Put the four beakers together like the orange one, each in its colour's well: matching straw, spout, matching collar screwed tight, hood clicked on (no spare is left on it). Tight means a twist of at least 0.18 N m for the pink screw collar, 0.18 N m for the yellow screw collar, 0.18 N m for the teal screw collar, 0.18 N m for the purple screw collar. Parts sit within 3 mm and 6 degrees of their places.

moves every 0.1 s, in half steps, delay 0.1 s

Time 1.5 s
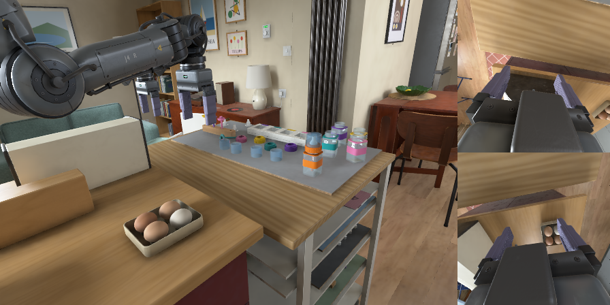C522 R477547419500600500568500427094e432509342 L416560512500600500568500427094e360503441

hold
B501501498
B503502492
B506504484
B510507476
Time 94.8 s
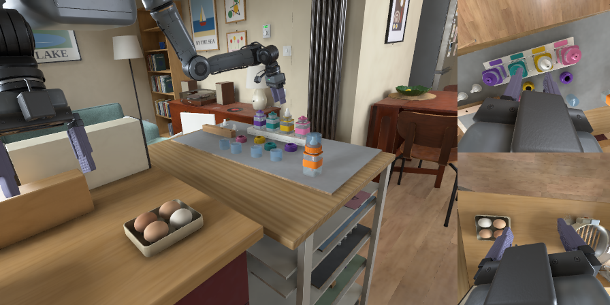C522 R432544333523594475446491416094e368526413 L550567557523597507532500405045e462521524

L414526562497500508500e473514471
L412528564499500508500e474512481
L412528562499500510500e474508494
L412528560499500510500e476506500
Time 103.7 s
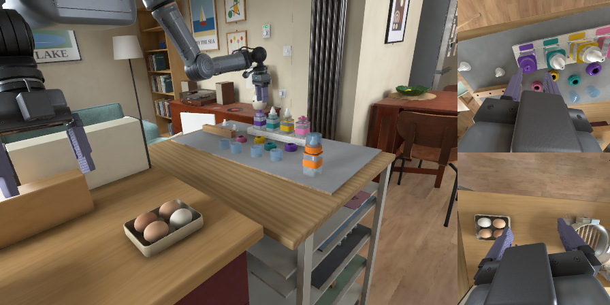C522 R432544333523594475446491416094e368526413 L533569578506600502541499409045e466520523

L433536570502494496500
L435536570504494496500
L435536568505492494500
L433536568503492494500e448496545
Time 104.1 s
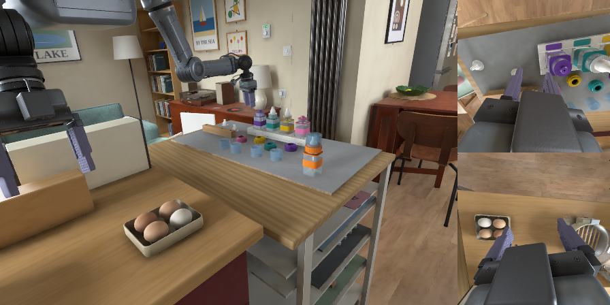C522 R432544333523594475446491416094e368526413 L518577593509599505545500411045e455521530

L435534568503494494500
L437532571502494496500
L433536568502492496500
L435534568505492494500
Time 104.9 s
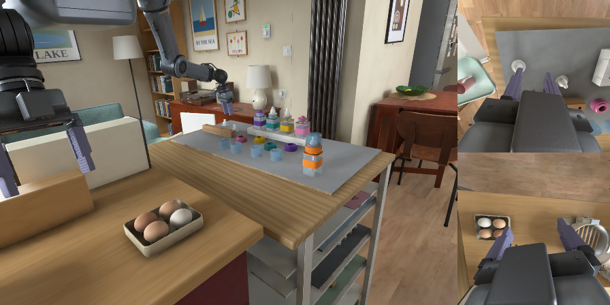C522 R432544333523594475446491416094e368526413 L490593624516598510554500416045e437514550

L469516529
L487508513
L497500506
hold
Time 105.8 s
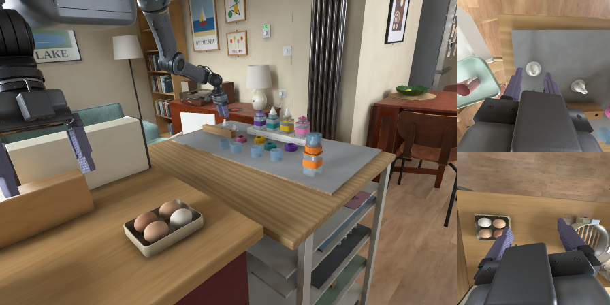C522 R432544333523594475446491416094e368526413 L486599628516598511556500417045e436512553

L500552500
L500540500
L500522500
L500508500
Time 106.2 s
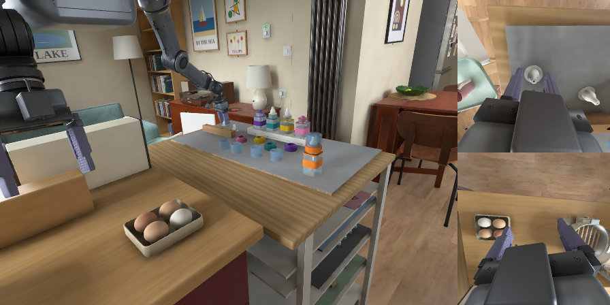C522 R432544333523594475446491416094e368526413 L486607628516598511556500417045e440510555

L500502500
hold
L500500500500500500475
hold
L500500500
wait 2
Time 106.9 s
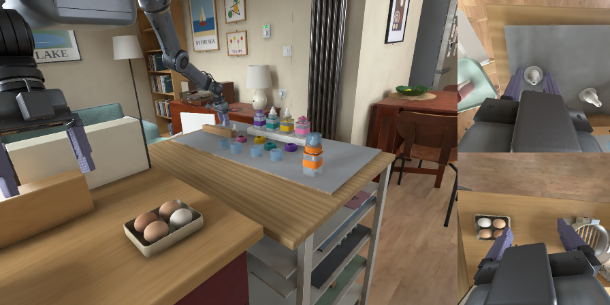C522 R432544333523594475446491416094e368526413 L486608628516598511556500417044e440510556

hold
hold
hold
L504492496
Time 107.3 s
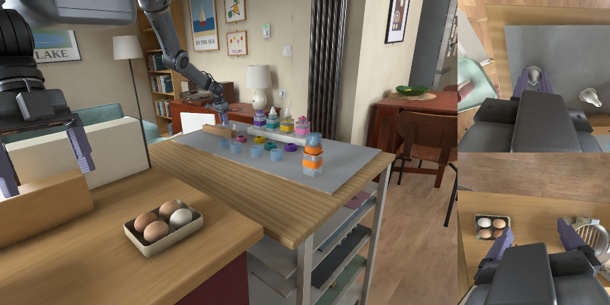C522 R432544333523594475446491416094e368526413 L486608628516598511556500417024e440510555

L511480489
L527468472
L547460448
L562454433
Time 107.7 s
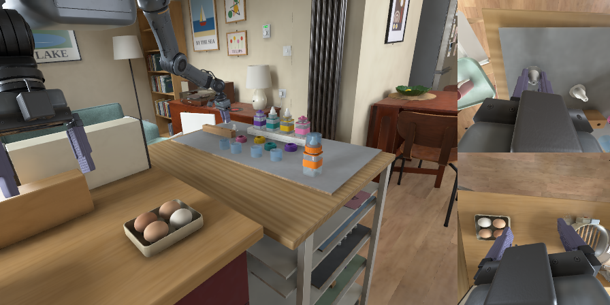C522 R432544333523594475446491416094e368526413 L492601621516598511556500417024e437515549

L567452430
L567452430
L567452430
L567452430
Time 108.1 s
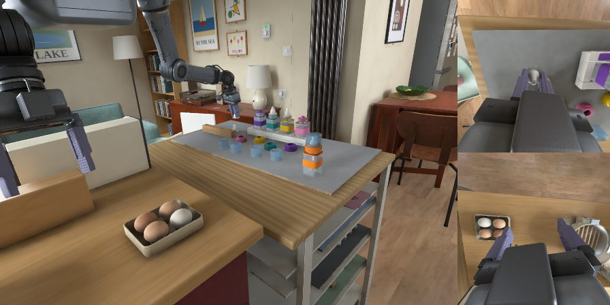C522 R432544333523594475446491416094e368526413 L506590606516598511556501417024e440521537

L567452430
L565454430
L565454430
L567452432
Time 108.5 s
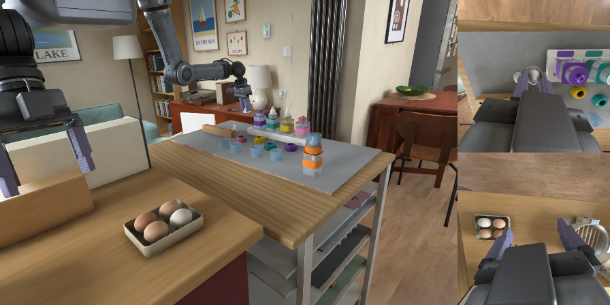C522 R432544333523594475446491416094e368526413 L519581592516598511556500417024e446523530

L566452434
L553466445
L534492463
L516508481
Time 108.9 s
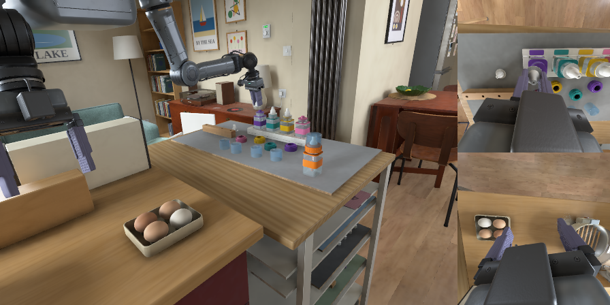C522 R432544333523594475446491416094e368526413 L532572578516598511556500417024e453524522

L507506493
hold
hold
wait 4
L500510502
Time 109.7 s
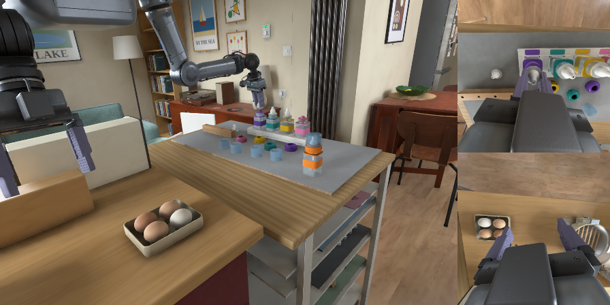C522 R432544333523594475446491416094e368526413 L533573577516598511556500417024e453524522

L500520502
L500524502
L500522502
L500518500
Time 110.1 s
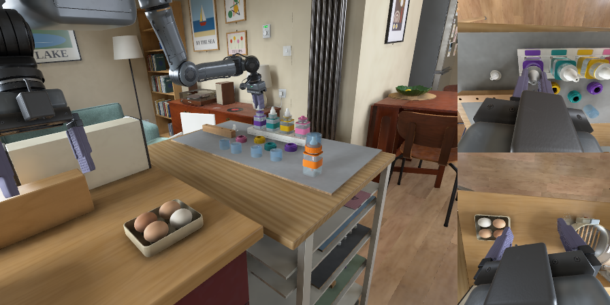C522 R432544333523594475446491416094e368526413 L533577577516598511556500417024e451523525

L500512500
L500506500
hold
hold
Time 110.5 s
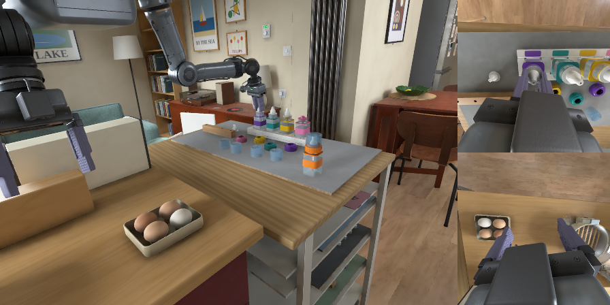C522 R432544333523594475446491416094e368526413 L534579577516598511556500417024e451523526

L500502498500500500516
hold
hold
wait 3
L500492502
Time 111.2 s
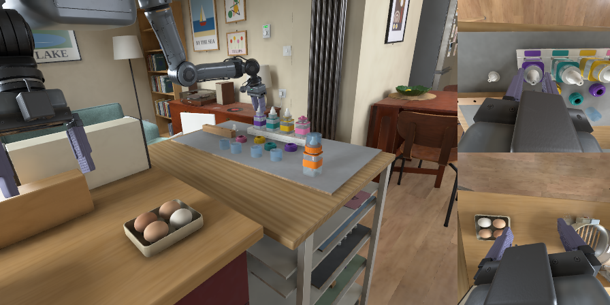C522 R432544333523594475446491416094e368526413 L533579577516598511556500417040e451523526

L500476502
L494452503498500502505
L479430508495500506500
L458448520495500508500
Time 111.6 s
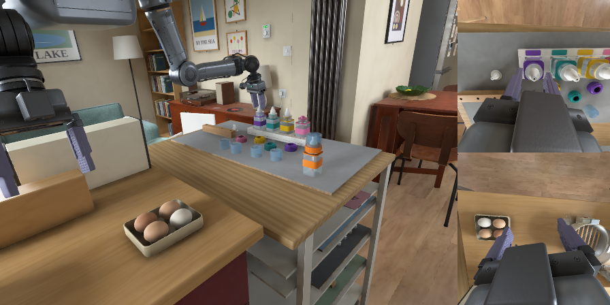C522 R432544333523594475446491416094e368526413 L532572578515598510556500417045e456523520

L433494534493498509500
L414528542493500509500
L414542544495500508500
L418548543495500508500
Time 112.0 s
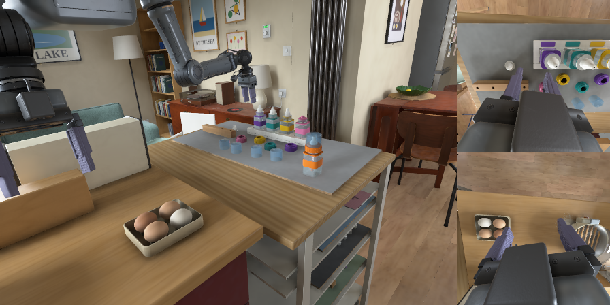C522 R432544333523594475446491416094e368526413 L517571586509599506556499417045e456524519

L422552541495500508500
L437564534495500508500
L456580522495500510500
L475576512497500508500
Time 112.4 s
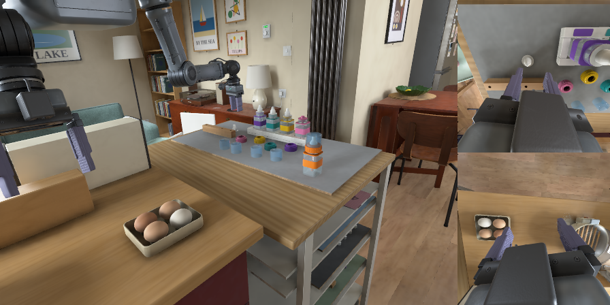C522 R432544333523594475446491416094e368526413 L502585594504600501556499417045e447524527

L489558505498500504500
L498532500500500502500
L500512498
hold
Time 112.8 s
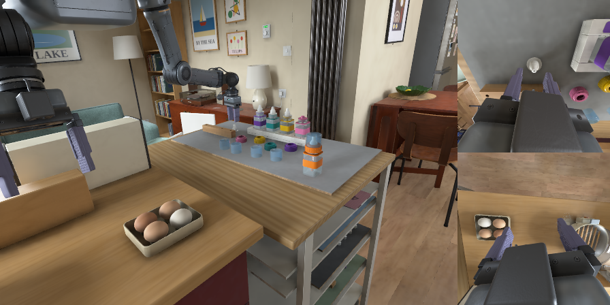C522 R432544333523594475446491416094e368526413 L499596595500600500556500417045e444523531

L500500500
hold
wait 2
L502516500
L504532498
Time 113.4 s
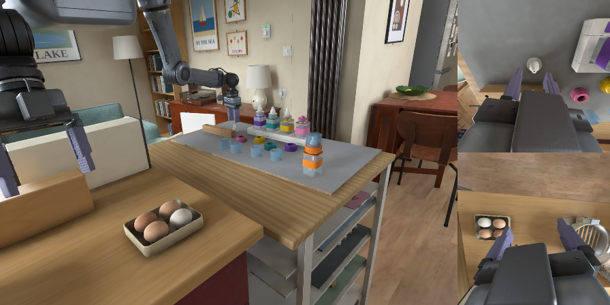C522 R432544333523594475446491416094e368526413 L499596595500600500556500417045e443522532

L502546498
L500552500
L498540502
L500522500
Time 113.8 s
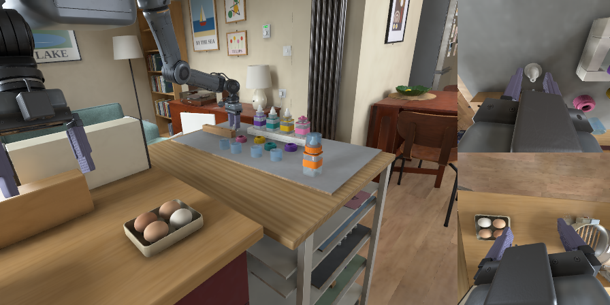C522 R432544333523594475446491416094e368526413 L500606594500600500556500417045e443521536

L502508500
L500502500
hold
L500500500498500500475
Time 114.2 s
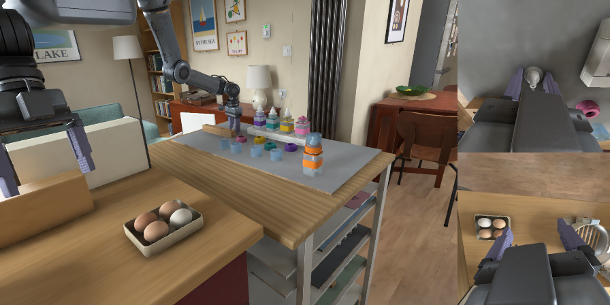C522 R432544333523594475446491416094e368526413 L500608595500600500556500417045e443521536

hold
L502500500500500500500
L500500500
hold
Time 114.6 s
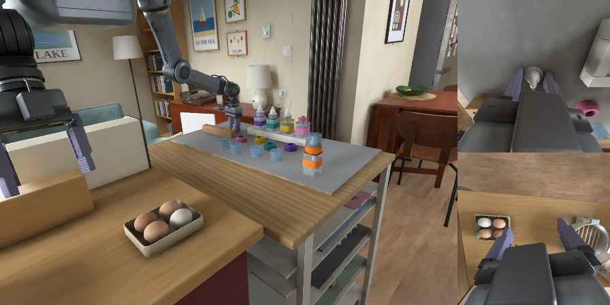C522 R432544333523594475446491416094e368526413 L500608595500600500556500417043e443521536

hold
hold
hold
Le495494516
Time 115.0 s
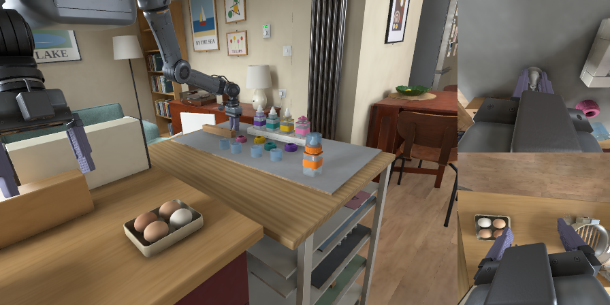C522 R432544333523594475446491416094e368526413 L500608595500600500556500417024e443521536

Le489486533
L500500500e490480543
Le492476545
Le494474548
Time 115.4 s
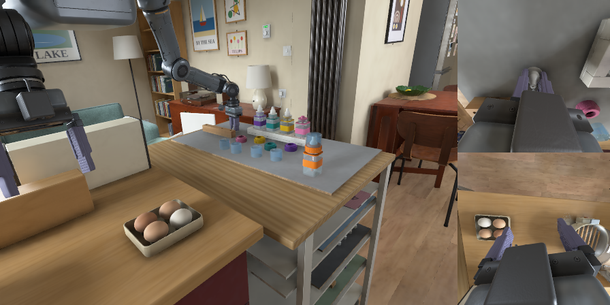C522 R432544333523594475446491416094e368526413 L500608595500600500556500417024e441517545

Le496472548
L500500500e498470546
Le500468546
Le502466544
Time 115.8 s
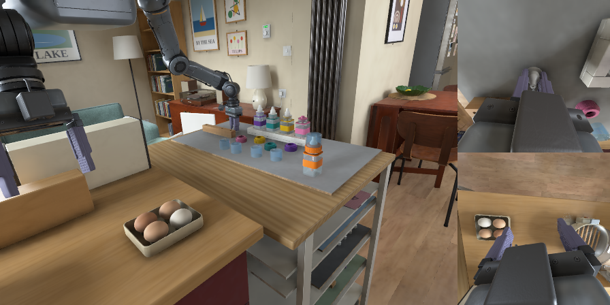C522 R432544333523594475446491416094e368526413 L500608595500600500556500417024e440510555

Le504464543
Le506464541
Le508462539
Le513462537
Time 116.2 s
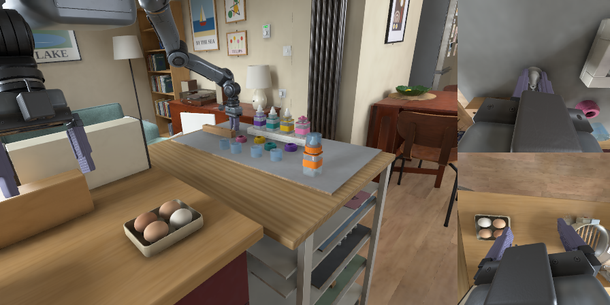C522 R432544333523594475446491416094e368526413 L500608595500600500556500417024e442502564

L500498498e513460533
L500484498e503464530
L500466500e490470525
L500440502e474470526
